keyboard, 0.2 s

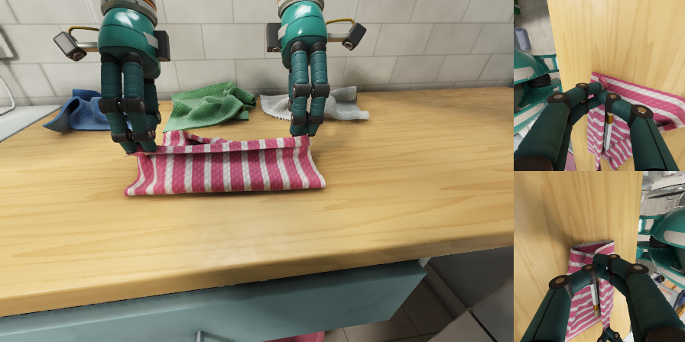R 63 121 280, 4 86 -51, 7 -51 -86, 0, tips 0 1 141, 12 0 143, -12 2 144. L -147 130 248, 4 86 -51, -7 51 86, 0, tips 0 5 143, 12 -4 145, -12 -4 145. Base. Head -11 35. Camera 1059, 0 57 82, 100 0 0

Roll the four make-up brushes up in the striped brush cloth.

R> w1 L> w3
